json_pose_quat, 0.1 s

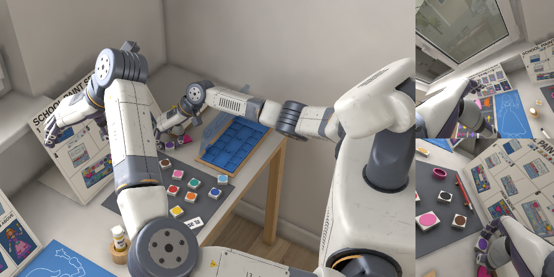R 616 -523 13, 0 0 -100, 96 28 0, 37, tips 15 21 124, 23 73 125, 6 73 125, -10 40 66, -22 39 60. L 625 -10 518, 0 0 -100, -100 0 0, 96, tips 15 12 123, 21 -106 124, 4 -106 125, -13 -107 122, -28 -104 102. Base. Camera 204 746 1310, 16 -70 -69, -98 -21 -1
{"right": {"position": [0.616, -0.523, 0.013], "rotation": [0.000, -0.599, -0.801, 0.000], "gripper": 0.037, "thumb": [0.015, 0.021, 0.124], "index": [0.023, 0.073, 0.125], "middle": [0.006, 0.073, 0.125], "ring": [-0.010, 0.040, 0.066], "little": [-0.022, 0.039, 0.060]}, "left": {"position": [0.625, -0.010, 0.518], "rotation": [0.000, 0.708, -0.707, 0.000], "gripper": 0.096, "thumb": [0.015, 0.012, 0.123], "index": [0.021, -0.106, 0.124], "middle": [0.004, -0.106, 0.125], "ring": [-0.013, -0.107, 0.122], "little": [-0.028, -0.104, 0.102]}, "base": [0.000, 0.000, 0.000]}

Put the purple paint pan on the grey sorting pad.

{"right": {"gripper": 0.029, "thumb": [0.015, 0.025, 0.124], "index": [0.023, 0.069, 0.125], "middle": [0.006, 0.068, 0.125], "little": [-0.021, 0.039, 0.060]}}
